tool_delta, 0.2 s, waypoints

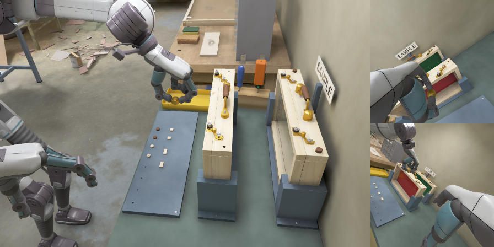R -281 437 360, 27 96 11, 90 -29 33, 119, tips 21 -14 152, 30 130 154, 6 130 155. L -57 475 712, -1 100 1, -99 -1 15, 8, tips 24 -37 133, 27 -76 136, 9 -56 79. Base. Camera 783, -4 62 79, 100 6 0

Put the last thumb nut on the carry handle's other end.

R500500500t500500500 L491449504501500500492t501495498i501505498m500500501 B500500500
